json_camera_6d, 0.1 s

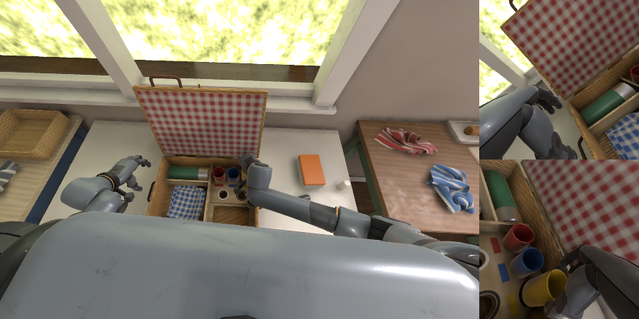R 38 45 775, 19 37 91, -43 -80 41, 33, tips 17 11 124, 26 77 125, 6 45 64, -14 43 57. L -364 62 665, 1 36 93, -5 93 -36, 76, tips 17 -1 123, 28 -92 125, 6 -93 124, -17 -93 121. Base. Head 6 63. Camera 1600, 0 -46 -89
{"right": {"position": [0.038, 0.045, 0.775], "rotation": [-0.883, 0.470, -0.012, -0.432, -0.801, 0.415], "gripper": 0.033, "thumb": [0.017, 0.011, 0.124], "index": [0.026, 0.077, 0.125], "middle": [0.006, 0.045, 0.064], "ring": [-0.014, 0.043, 0.057]}, "left": {"position": [-0.364, 0.062, 0.665], "rotation": [0.998, 0.046, -0.029, -0.054, 0.931, -0.362], "gripper": 0.076, "thumb": [0.017, -0.001, 0.123], "index": [0.028, -0.092, 0.125], "middle": [0.006, -0.093, 0.124], "ring": [-0.017, -0.093, 0.121]}, "base": [0.000, 0.000, 0.000], "head": [0.101, 1.098]}

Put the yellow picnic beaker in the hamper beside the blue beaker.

{"right": {"position": [0.038, 0.045, 0.776], "rotation": [-0.883, 0.470, -0.013, -0.432, -0.801, 0.414], "gripper": 0.017, "thumb": [0.019, 0.024, 0.123], "index": [0.025, 0.064, 0.123], "middle": [0.006, 0.045, 0.064], "ring": [-0.013, 0.043, 0.057]}, "left": {"position": [-0.364, 0.062, 0.665], "rotation": [0.999, 0.046, -0.029, -0.054, 0.931, -0.362], "gripper": 0.076, "thumb": [0.017, -0.001, 0.123], "index": [0.028, -0.092, 0.125], "middle": [0.006, -0.093, 0.124], "ring": [-0.017, -0.094, 0.121]}, "base": [0.000, 0.000, 0.000], "head": [0.100, 1.098]}
